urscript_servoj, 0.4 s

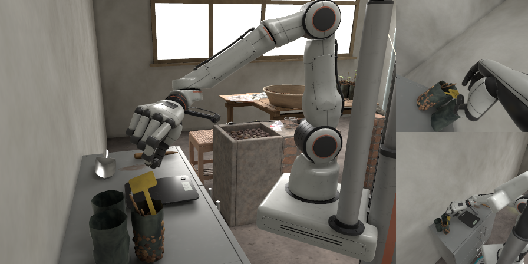R joints -31 0 124 -74 -73 63, 362 459 991, 10 60 -79, -37 76 53, 17, tips 24 39 154, 24 94 157, 9 62 105, -14 57 93, -30 55 84. Torso joints 384. Camera -86 990 1297, 48 -82 -30, -87 -50 -1
servoj([-0.5412, -0.0048, 2.1555, -1.2947, -1.2666, 1.1028])
rq_move(223)
set_thumb([0.024, 0.039, 0.154])
set_index([0.024, 0.094, 0.157])
set_middle([0.009, 0.062, 0.105])
set_ring([-0.014, 0.057, 0.093])
set_little([-0.030, 0.055, 0.084])
set_torso([0.384])

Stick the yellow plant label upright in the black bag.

servoj([-0.5662, -0.0212, 2.1685, -1.3332, -1.1617, 1.1646])
rq_move(222)
set_little([-0.030, 0.056, 0.084])
